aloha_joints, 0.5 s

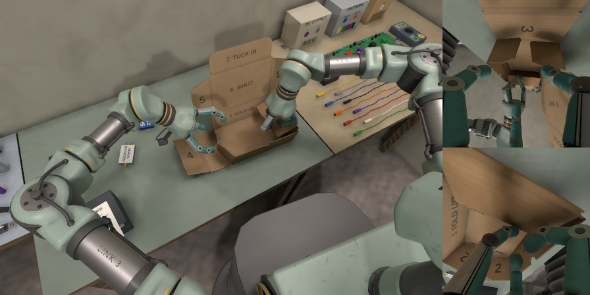R joints 99 32 -105 98 -105 85 39, 513 -118 67, 0 14 -99, -100 0 0, 11, tips 0 -3 148, 16 10 108, -16 10 108. L joints 93 43 -98 91 -66 67 48, 520 86 127, -9 -72 -69, 82 34 -47, 88, tips 0 52 146, 45 -26 146, -45 -26 146. Torso joints 261. Base. Camera 93 215 763, 49 -18 -85, -34 -94 1
[1.627, 0.742, -1.705, 1.587, -1.145, 1.170, 0.843, 0.62, 0.000, 0.052, 0.146, 0.045, -0.026, 0.146, -0.045, -0.026, 0.146, 1.736, 0.558, -1.829, 1.710, -1.826, 1.487, 0.674, 0.08, 0.000, -0.003, 0.148, 0.016, 0.010, 0.108, -0.016, 0.010, 0.108, 0.261, 0.000, 0.000, 0.000]

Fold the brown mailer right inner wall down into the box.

[1.327, 0.785, -1.457, 1.515, -0.822, 1.113, 0.582, 0.63, 0.000, 0.053, 0.146, 0.046, -0.026, 0.146, -0.045, -0.026, 0.146, 1.545, 0.776, -1.618, 1.737, -1.619, 1.246, 0.524, 0.08, 0.000, 0.001, 0.147, 0.017, 0.010, 0.108, -0.016, 0.009, 0.108, 0.261, 0.000, 0.000, -0.001]
